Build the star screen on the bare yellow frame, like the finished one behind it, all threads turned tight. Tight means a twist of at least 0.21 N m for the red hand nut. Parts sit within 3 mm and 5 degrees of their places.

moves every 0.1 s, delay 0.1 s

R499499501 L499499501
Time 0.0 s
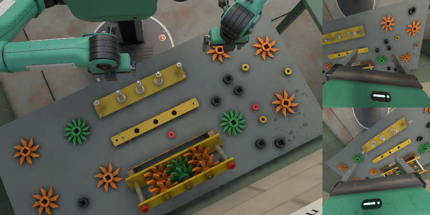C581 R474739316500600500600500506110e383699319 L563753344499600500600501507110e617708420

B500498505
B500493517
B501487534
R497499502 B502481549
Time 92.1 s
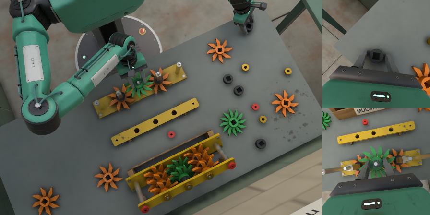C581 R489805324522587455410500456041e422725281 L615835400543587475449500414057e577760500

R499503498 L499500499500500500460
R499515498 L499500499500498500460
R499530498 L500500499500497500460
R499540498 L500500498500500499490
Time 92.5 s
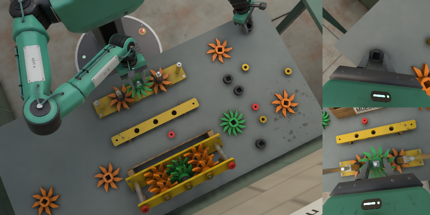C581 R489811324522587455410500456041e424729280 L615835400543587476451500413040e577760500

R499542498 L500500498500502499490
R499531498 L499501499500502500490
R499517498500500500511
R499507498
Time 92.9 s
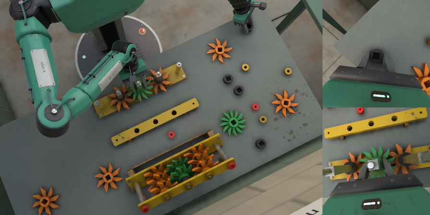C581 R489824324522587455410500456045e428738279 L615835400543586475449500414040e577759500

hold
R500501499
R500499499 L500499499
R500488499 L499490498
R500475499 L497479495
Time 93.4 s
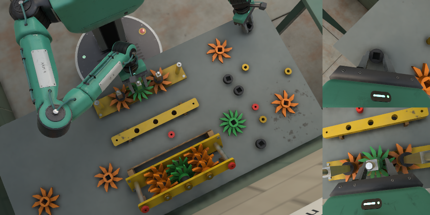C581 R489823324522587455410500456052e427737279 L615835400543587475449500414040e576759501

R499461499 L489470486500501500500e502501497
R499452499 L482469476500502500500e510504489
R498447498 L476473467500503500500e520501479
R496449494500501500505 L473480464500503500500e526497471
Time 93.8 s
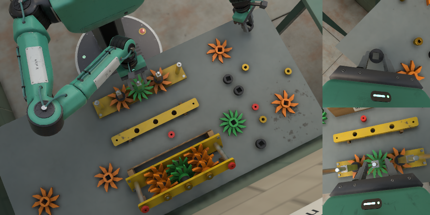C581 R489806324522586455410500456052e421724281 L610823393543587474448500415040e581759497

R486460482500503500500 L471483462500504500500e528497468
R475474469501505500500 L471483463500504500500e528495464
R467489460501507500500 L470483463500504500500e528493460
R464499457500509500500 L468483463500505500500e526493457
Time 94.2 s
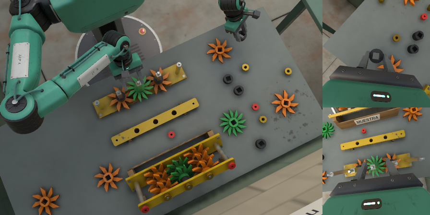C581 R482790315520587454408500461057e401718280 L598815378541586471443500418040e593757481

R465506456499511500500 L469484465500505500500
R465508457500511500500 L469483466500505500500
R464511457500512500500e451512503 L467483467500506500500
R464513457500513500500e455511505 L465483467501507500500
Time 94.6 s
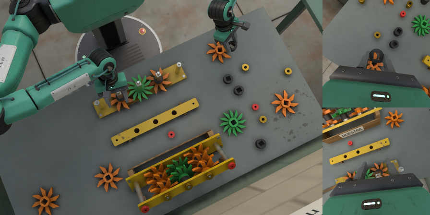C581 R467793297512587452403500475057e379723279 L585808363539586468437500422040e604753461

R465513457500513500500 L465483469501506500500
R465513458500513500500 L465483470500506500500
R464513458500514500500 L463482471499507500500
R464512458499515500500 L462482473500507500500e503480446
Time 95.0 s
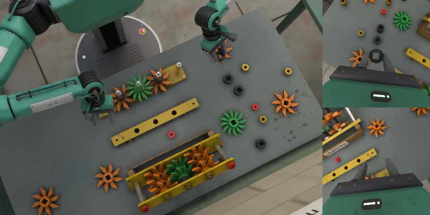C581 R454797282504587451400500492057e366728281 L571801351536587466431500428040e608748443

R464512458499515501500 L461483475500507500500e499478446
R464513458500515501500 L460482476500507500500
R465513458500514500500e477509510 L459483478500507500500
R464513459500514500500e478507510 L458484480500506500500
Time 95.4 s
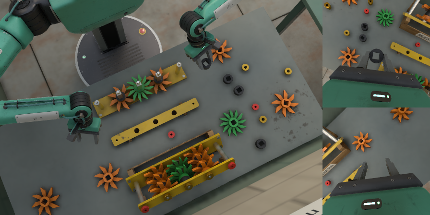C581 R437803262491587451401500517057e350734286 L553792339532586461423500436040e607738414

R465512459500514500500 L456488482500506500500
R465513458500515500500 L454491483500507500500
R465513458500514500500 L454496484500507500500
R465512459499513500500 L453499486500506501500e473487447
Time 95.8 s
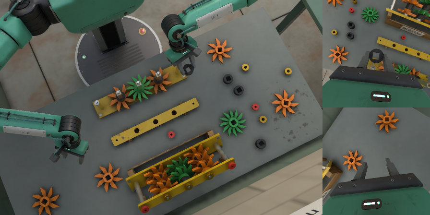C581 R422808244481587454407500537057e344738289 L533787332529586458417501444040e600731391

R465512460499513500500 L452501488500506501500e471487449
R466512459500512500500 L452501489500506500500e468489450
R466513459500511500500 L452501491500506500500e464491452
R466513459500510500500 L452502492500505501500e463493456
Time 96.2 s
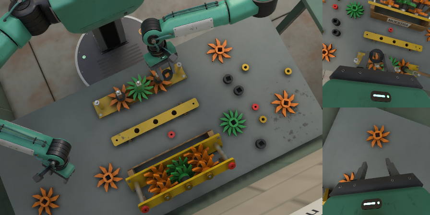C581 R407813227473587458415500553057e342741290 L513787327525586456413501451040e587726369

R466513460499510500500 L452503493500504501500
R468514461499508500500 L455507493500504500500
R475518469500506500500e507505495 L466514495500503500500
R483520478500504500500 L479521497
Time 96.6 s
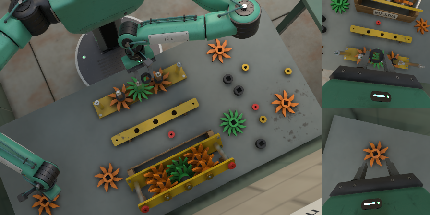C581 R392819210468587462423500564057e344744288 L493789324523586455410501457040e571726353

R492517487 L492520499
R497512494 L499514500
R500507498 L501507500
L501503500
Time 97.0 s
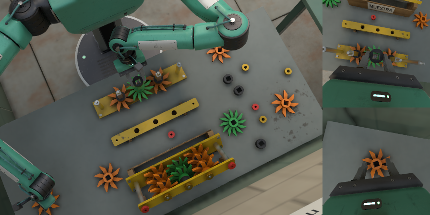C581 R389826206467587463425500566057e345746287 L489796324522586455410500457040e568729349

hold
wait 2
R501500500
R502500500 L503501500
R503500500
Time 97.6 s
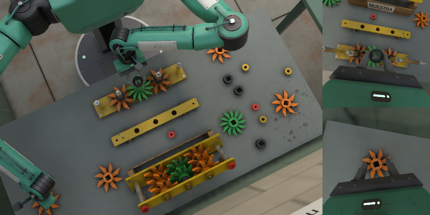C581 R389826206467587463425500566057e345746287 L489796324522586455410500457040e568729349

hold
L501500500
R501501500
hold
L500503501
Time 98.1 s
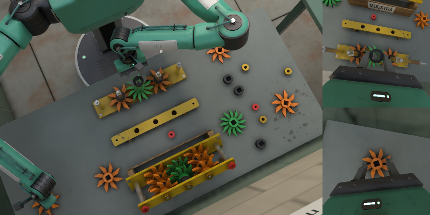C581 R389826206467587463425500566057e346746287 L489796324522586455410500457040e568729349

L499506502500501500500
R501508499 L499511501
R502518499 L500516500
R502521499 L501517500
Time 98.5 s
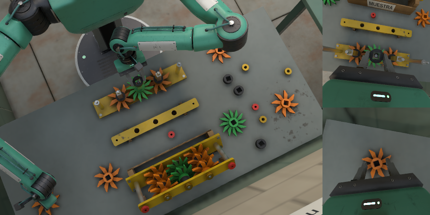C581 R389828206467587463425500566057e346747287 L489799325522586455409501458040e568731348

R502517499 L501515500
R501511499 L501512500
R501507500 L501510500
R501504500 L501506500
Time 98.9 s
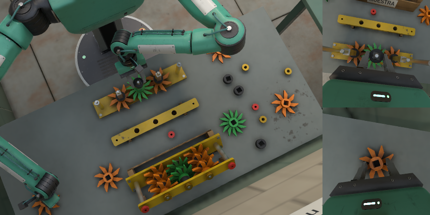C581 R390834205467587463425500566057e348750286 L489805324522586455409501458040e567735347

hold
L501501500
hold
R500500500500501500460
R500500500500500500460 L501508500
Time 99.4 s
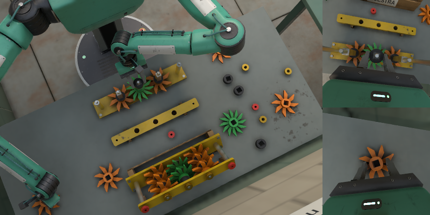C581 R390835205467587463425500566046e348750286 L489806324522586455409501458040e567736347

R501500499500498500460 L501519500
R501500499500498500490 L501528500
R501500500500501500490 L501530500
R501500500500502501490 L501525500
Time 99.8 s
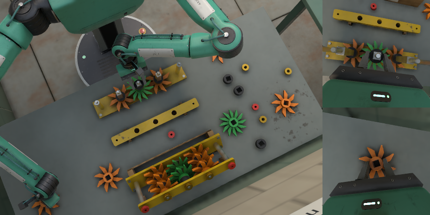C581 R390835205468587462424500565040e347750286 L489814324522586455409501458040e566740345

L501515500500500501512
hold
hold
R501493501 L500492500
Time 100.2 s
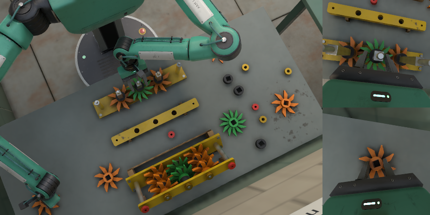C581 R390835205467587463425500566040e348750285 L489820324521586455409500458052e566745345

R502483502e496491503 L500480500
R507473509500499500500e493486505 L501465500
R514468518500497500500e490487507 L502454500
R520471526500495500500e489488508 L506450498
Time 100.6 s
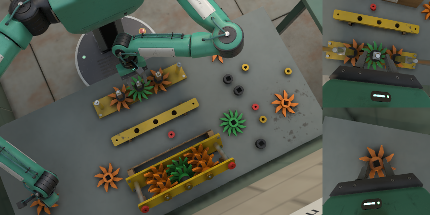C581 R391827208467587462424500565040e346747287 L489809324521587455409500458052e567739346

R524477532500494500500e491489507 L511451495500500499505
R526482534500493500500 L525465489
R527483534500493500500 L539483482
R527483534501492500500 L548498478
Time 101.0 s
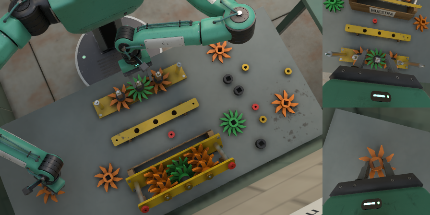C581 R402816223472586458418501557040e341742290 L498791320522586455409501458057e577727358

R527483534501491501500 L550505476500499500500
R527483534500490500500 L550509477
R526484534500490500500e499491502 L549510477500499500500
R526483535501489500500e501490501 L550511477
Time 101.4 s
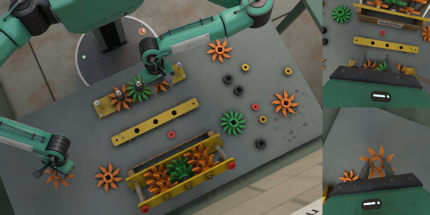C581 R412809236477586455411501547040e340740291 L517793312522587455410501457057e588731369

R527483534501489500500e505490499 L549511477
R527484533500489500500 L548510478500499500500
R527484534500489500500 L549510477
R527483534500489500500 L549510477
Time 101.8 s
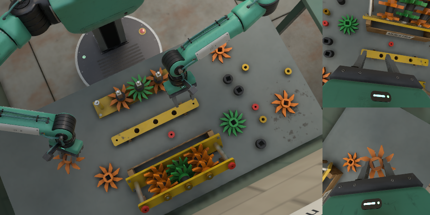C581 R423802251485586452405500531040e341736291 L538797303522587455410500456057e597736382

R526484534501489501500 L548511477500499500500e509507517
R526484534501488500500 L548511477e507505514
R526484533500488500500 L548510477
R526484534500489500500 L548510478500499499500
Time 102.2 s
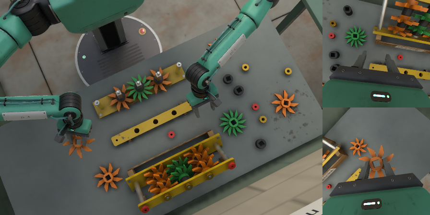C581 R435793268494586450401500512040e348730289 L561802292522587456411500455057e602741391

R527484534500489500500e521483494 L549511477
R527487535501489500500e523483493 L549511477499499500500
R527491536501489500500e528482493 L548511477499499500500
R528495537500489500500e533484491 L548513477500499500500
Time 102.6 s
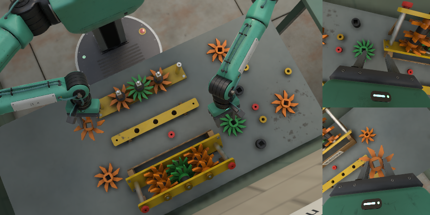C581 R446787284502587450400500496040e358723286 L582806283523587456411500454057e603744392

R528499537500489500500 L547516477
R528501537501490500500 L546517477
R528501538501491500500 L546517477
R528502538501492500500 L546518477500499499500
